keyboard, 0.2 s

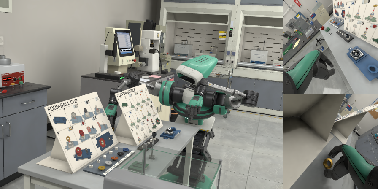R -142 594 1820, 0 100 0, -23 0 -97, 51, tips 15 14 125, 24 80 126, 7 80 126, -10 40 66, -21 39 60. L 324 489 1768, 0 100 -1, 45 1 89, 0, tips 15 -37 124, 16 -56 125, 6 -44 74, -10 -40 66, -21 -39 60. Base. Camera 612, 1 20 98, 100 -7 0

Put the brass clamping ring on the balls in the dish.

R> f2 x1
